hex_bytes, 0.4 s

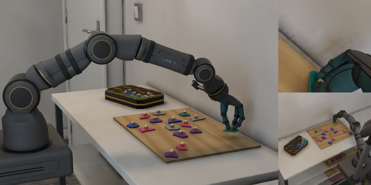R 289 463 1408, 0 100 0, 96 0 28, 7, tips 13 30 105, 18 49 106, 3 49 106. Base. Camera 513, 0 24 97, 100 1 0

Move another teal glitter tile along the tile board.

B504D16B980A811B94FFF7FE8177F87F77F37F17FE7E87F0800800800
